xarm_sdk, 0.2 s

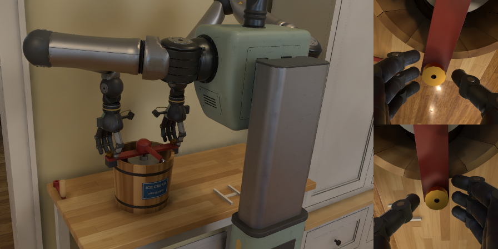R 383 39 230, 0 0 -100, 100 1 0, 40, tips 0 -30 145, 23 28 146, 0 28 147, -23 28 146. L 380 299 231, 0 1 -100, -99 -17 0, 40, tips 0 30 145, 23 -28 147, 0 -28 147, -23 -28 147. Base. Camera -790 783 806, 78 -53 -35, -54 -84 6
right.set_servo_cartesian([383.4, 38.8, 230.2, 179.8, 0.0, 90.8])
right.set_gripper_position(270)
right.move_thumb(0.0, -29.6, 145.0)
right.move_index(23.0, 28.0, 146.3)
right.move_middle(0.0, 28.2, 146.8)
right.move_ring(-23.0, 27.8, 146.4)
left.set_servo_cartesian([380.5, 298.5, 231.3, -180.0, 0.7, -80.4])
left.set_gripper_position(272)
left.move_thumb(0.0, 29.7, 145.1)
left.move_index(23.0, -27.8, 146.8)
left.move_middle(0.0, -28.4, 146.9)
left.move_ring(-23.0, -27.7, 146.6)
base.move(0.0, 0.0, 0.0)

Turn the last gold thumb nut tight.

right.set_servo_cartesian([383.1, 39.1, 230.3, 179.8, 0.0, 90.7])
right.set_gripper_position(269)
right.move_thumb(0.0, -29.8, 144.9)
right.move_index(23.0, 28.1, 146.3)
right.move_middle(0.0, 28.1, 147.0)
right.move_ring(-23.0, 28.1, 146.3)
left.set_servo_cartesian([380.5, 299.4, 231.3, -180.0, 0.7, -80.4])
left.set_gripper_position(273)
left.move_thumb(0.0, 30.1, 145.0)
left.move_index(23.0, -27.0, 146.6)
left.move_middle(0.0, -28.7, 146.7)
left.move_ring(-23.0, -27.4, 146.6)
